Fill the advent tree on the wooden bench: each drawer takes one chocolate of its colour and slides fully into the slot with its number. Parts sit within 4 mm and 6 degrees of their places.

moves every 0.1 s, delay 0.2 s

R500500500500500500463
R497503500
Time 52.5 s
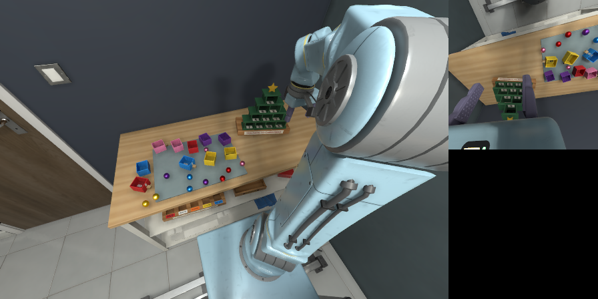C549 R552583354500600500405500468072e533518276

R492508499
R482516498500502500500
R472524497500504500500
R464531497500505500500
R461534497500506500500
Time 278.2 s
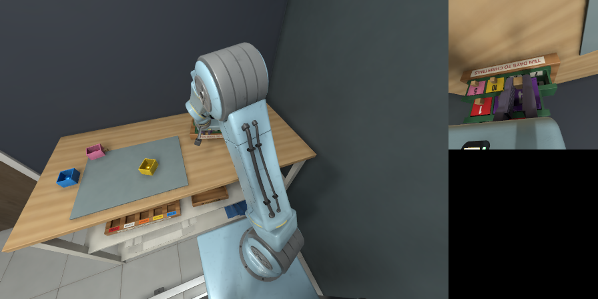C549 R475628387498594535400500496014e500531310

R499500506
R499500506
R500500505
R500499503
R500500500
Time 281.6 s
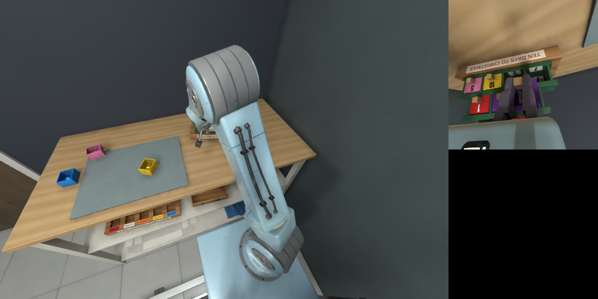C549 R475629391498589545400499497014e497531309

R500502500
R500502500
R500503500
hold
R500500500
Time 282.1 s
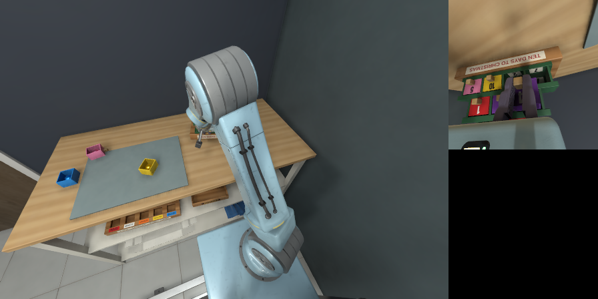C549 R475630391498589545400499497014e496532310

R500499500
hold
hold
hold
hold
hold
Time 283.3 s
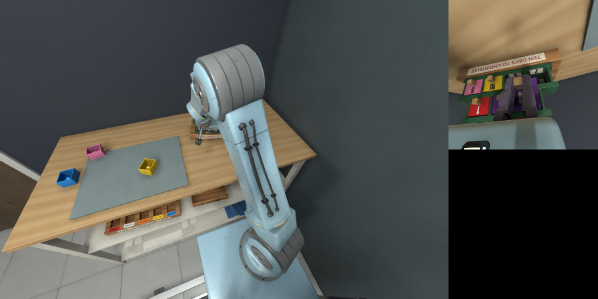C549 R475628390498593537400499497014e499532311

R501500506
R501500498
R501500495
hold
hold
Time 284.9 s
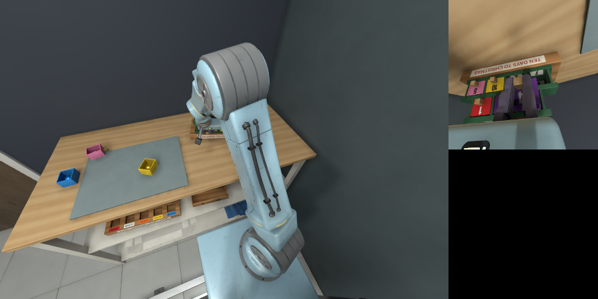C549 R475628389498594534400499497014e501531311

R498500500
R497500501500499499500
R498500503
R499500505
R500500506
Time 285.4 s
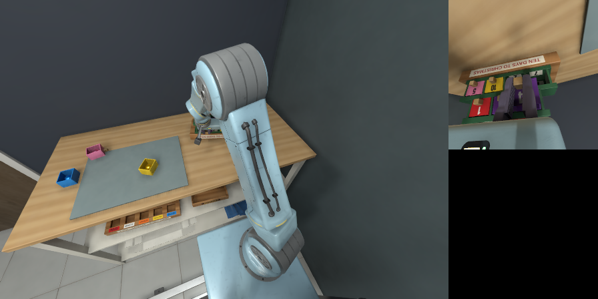C549 R474628389498594534400499497014e500531311

R500499506
R500499506
R500500504
hold
hold
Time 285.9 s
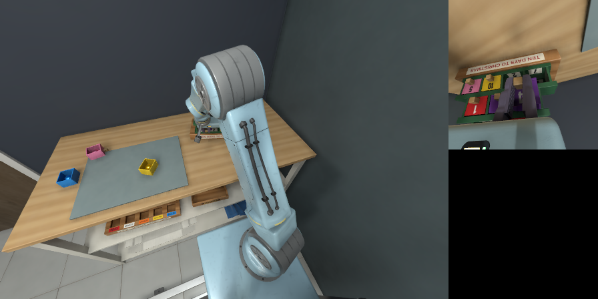C549 R474628392498594534400500496014e500532313

R500500506
R500500512
R499500516
R499500518
R500500516
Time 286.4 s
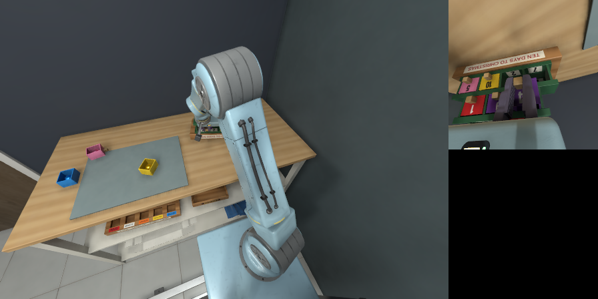C549 R474628395498594534400500496014e499533315

R500500512
R500499507
R499500503500500500510
R499500501500500500507
hold
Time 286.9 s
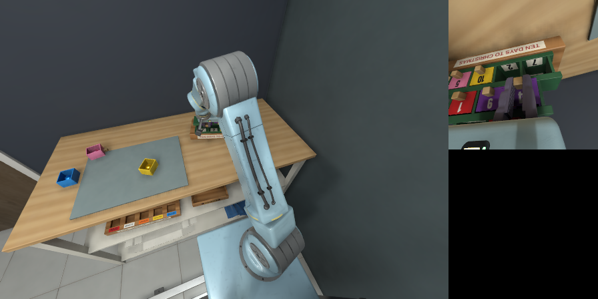C549 R474628402498594534400500496014e499536320

hold
R500500500501500500500
R500499500506500500500
R499498500512500501500
R498496500515500501500
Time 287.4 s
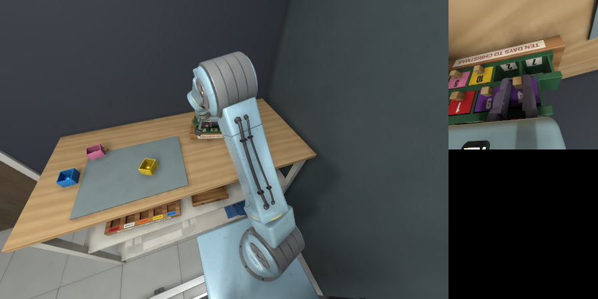C549 R473628402498594534400500496021e499536321

R499495501514500501500
R499496501508500501500
R500498500503500500500
hold
hold
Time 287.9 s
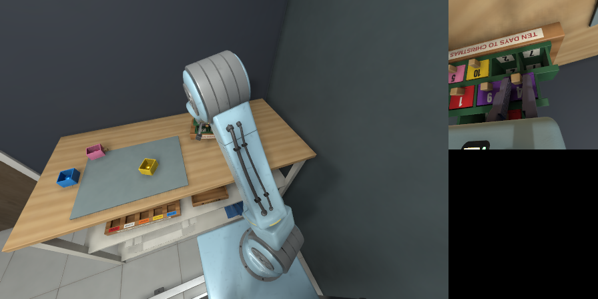C549 R473626403497584554400499496021e494534313

hold
R500501503
R500501505
R500501506
R500500506
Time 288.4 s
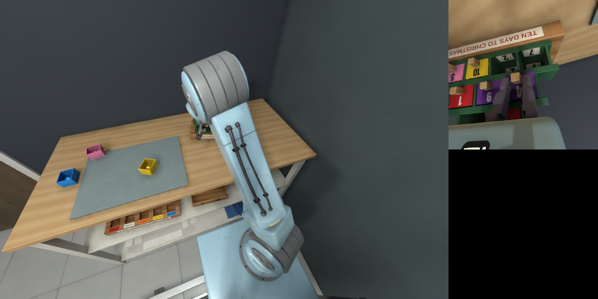C549 R473626403497584554400499496021e494535313

R500500506
R500500506
R500500504
hold
hold
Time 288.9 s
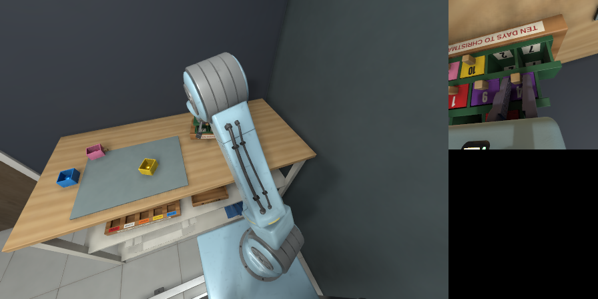C549 R473626406497584554400499496021e494536316

R500500501
R500500502
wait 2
R500499496
R500498491
R500498481500499500500
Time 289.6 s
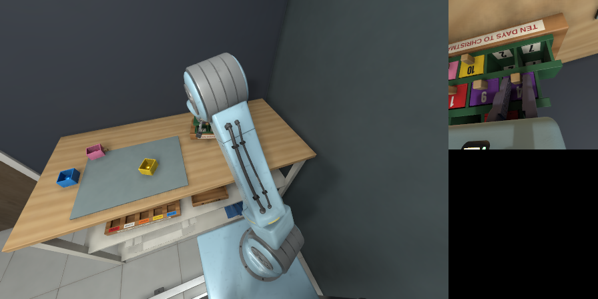C549 R473626407497584554400499496021e494536316

R498499474499496498500
R489500475495488493500
R480503481492479489500
R477505485490473486500
R476505485488469486500
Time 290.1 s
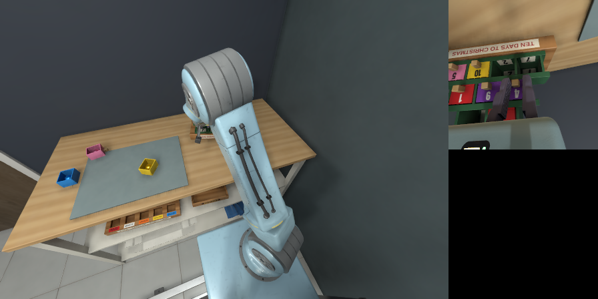C549 R470626396496587550402506483021e495533310

R474505485487466486500
R475505486488464488500
R475505486488464490500
R476505487488465492500
R474505487488464494500
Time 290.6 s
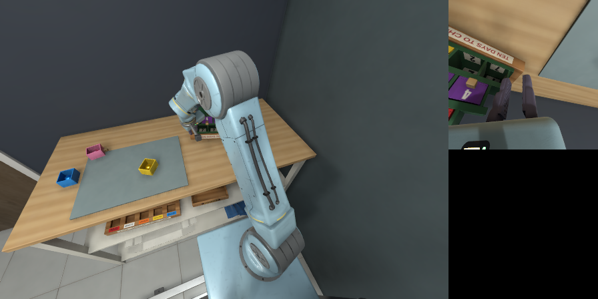C549 R457629388496596528433517428021e498535317

R475505487488464496500
R475505487489463497500
R475505487489463499500
R475505486489463501500
R475505487489464503500
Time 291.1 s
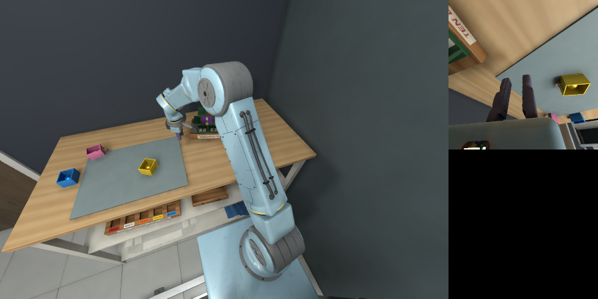C549 R443631381495600503495502400021e498542328

R474505487489463505500
R475506488489464506500
R476506488489464508500
R475506487489465510500
R475506487489465512500
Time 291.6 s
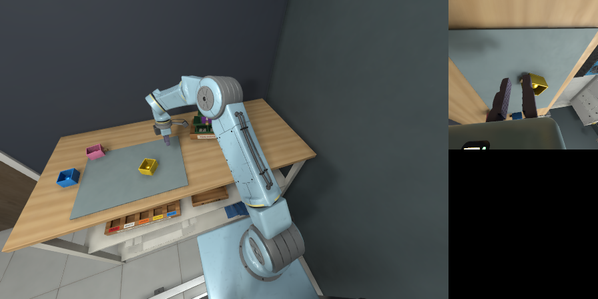C549 R429634373494597478560486421021e494553340

R475507487489466513500
R475508487490469513500
R477510487492475512500
R485512491495485508500
R493513496497492504500
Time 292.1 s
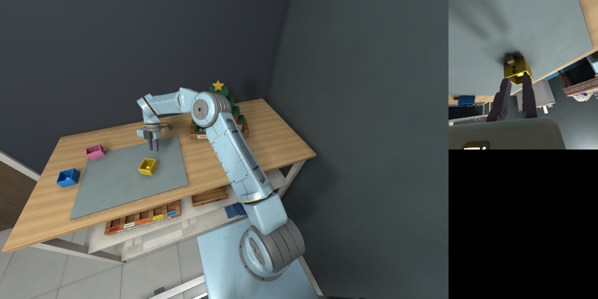C549 R417637367494590457595492469021e488570349

R498509499
R499503500
hold
hold
hold
R500506499500500502500
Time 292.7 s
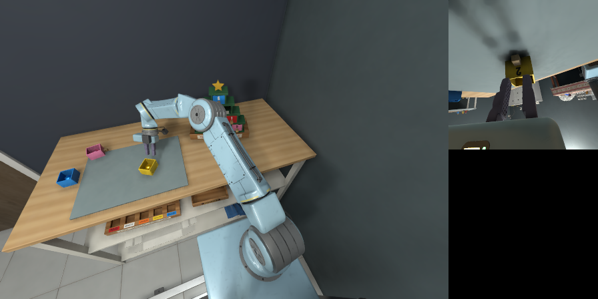C549 R413642365494587452599498484021e484576351

R500513498
R500519498500500502500
R500522498
R500519499
R500515498
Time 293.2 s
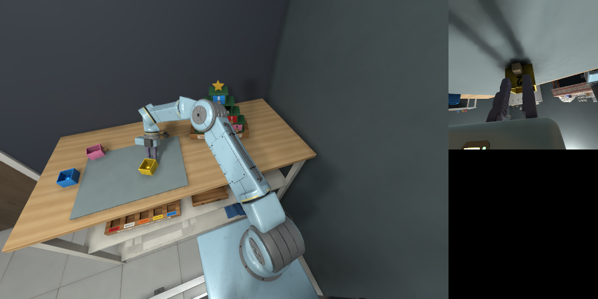C549 R413648364492587452599501485021e485578352

R499508499
R498503500
hold
R499501500
R500500500500500500479
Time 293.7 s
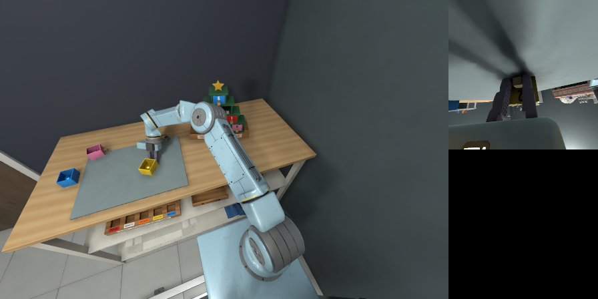C549 R412653363492587452599501484021e485581354

R500500500
hold
hold
hold
hold
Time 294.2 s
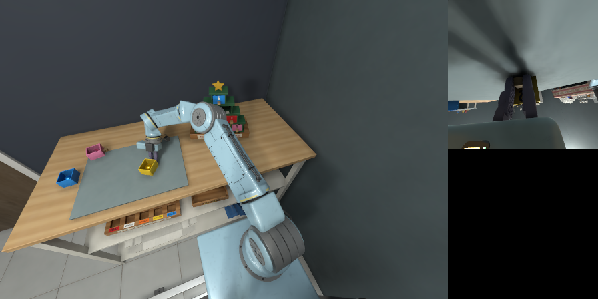C549 R412654363492587452599501484014e484581353

R500495500
R500489500
R500480500
R501475501500501499500
R507478501500504497500
R513485501499507497500
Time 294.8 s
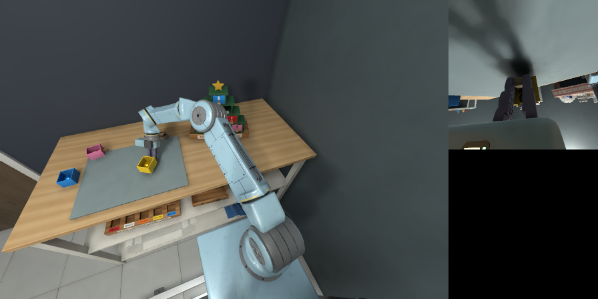C549 R412649363491587452599501484014e485578353

R517492502499508497500
R517495502499508498500
R516497502500508499500
R515496501500508500500
R514497501500508500500
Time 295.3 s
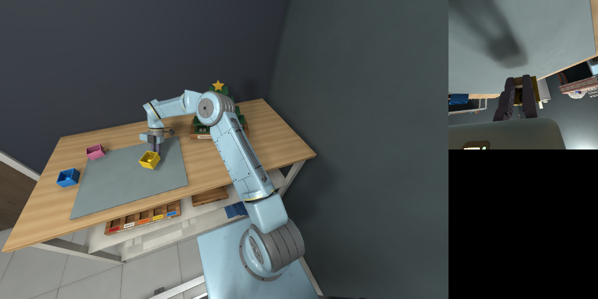C549 R419641364489587452596496472014e491571352

R514498502500508500500
R514498502500508500500
R514498502500507500500
R515498501500507500500
R516498501500508500500
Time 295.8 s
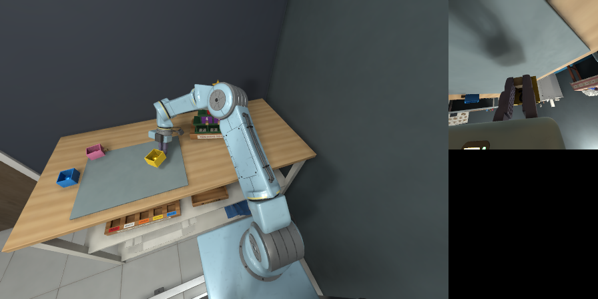C549 R426640365483587455591496459014e500564351

R516498502500508499500
R516498502500508499500
R516498502500509500500
R517498502500509500500
R518498502500509500500
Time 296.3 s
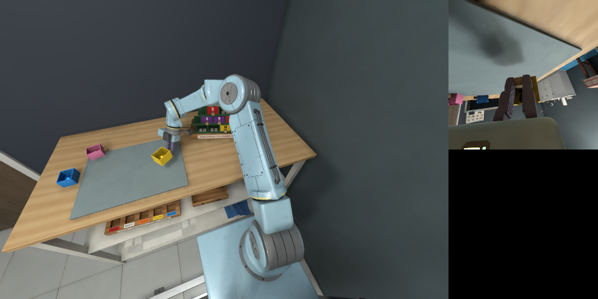C549 R435639366478588458584495446014e509558350

R518498502500509500500
R518498501500510500500
R519498502500510500500
R521498502501510500500
R522498502501511501500
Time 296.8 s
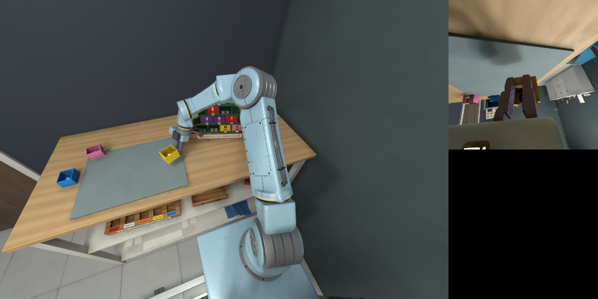C549 R445638367470588463572496430014e517552347

R524497502501512502500
R527497503502512502500
R525497503502509502500
R519498502501505502500
R510499501
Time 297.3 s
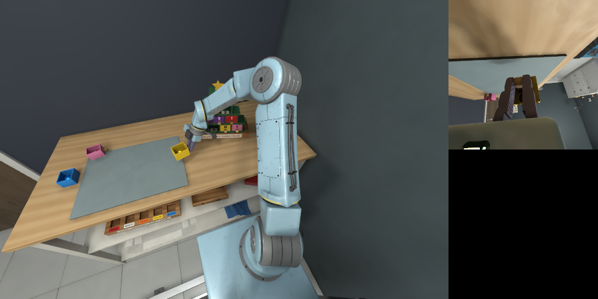C549 R458637369460588473556499417014e528545341

hold
R500500500
hold
hold
hold
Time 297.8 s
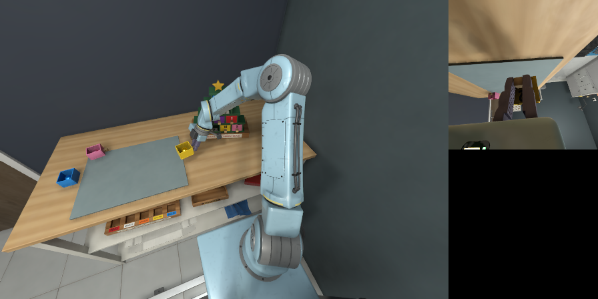C549 R462637369459587475553501415014e533543339

B500502500
B500507500
B500515500
B500524500
B500532500
B500539500
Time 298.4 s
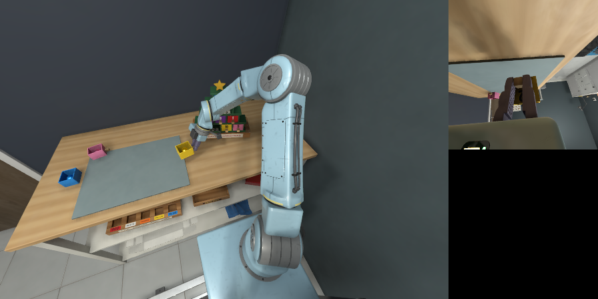C549 R462637369458587474553501415014e533543339

B499545500
B499551500
B500556500
B500561500
B499564500
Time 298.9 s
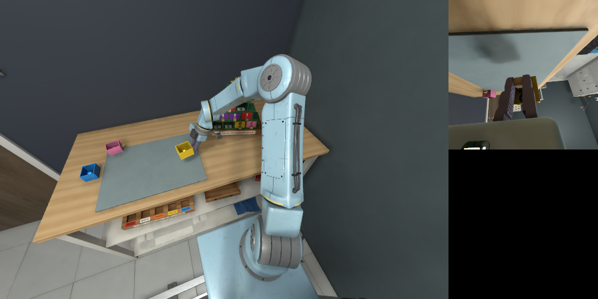C549 R462637369459587474553501415014e530543339

B499566500
B500568500
B500570500
B499569500
B499567500
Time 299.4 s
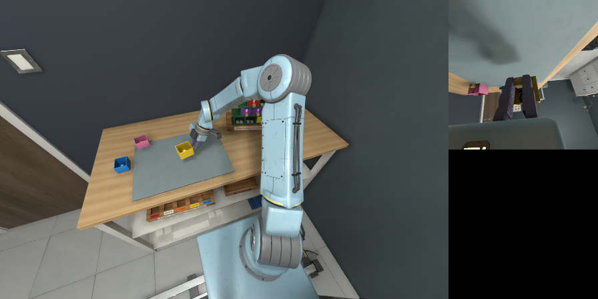C549 R462637369459587475553501415014e529543338

B500566500
B500563500
B499559500
B499553500
B500549500
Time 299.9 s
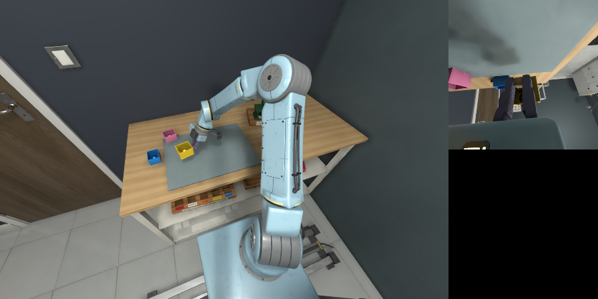C549 R462637369459587475553501415014e529543338

B500542500
B500536500
B500528500
B500520500
B500512500
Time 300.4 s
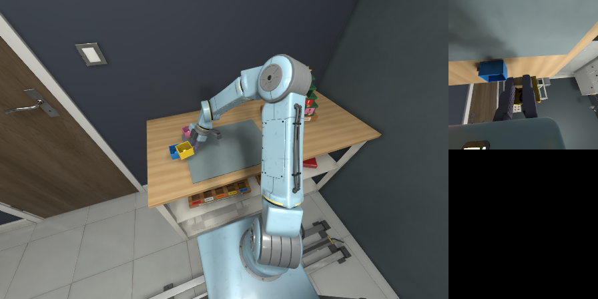C549 R462637369459587475553501415014e533543340

hold
hold
hold
hold
hold
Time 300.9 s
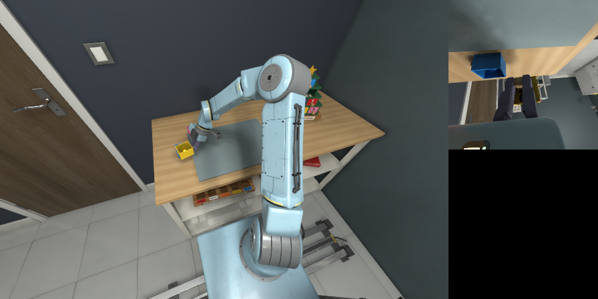C549 R462637369459587475553501415014e533543340

R501500500
R507500503
R516500506500501500500
R530501511499506499500
R541502515498510498500
R547502518498515498500
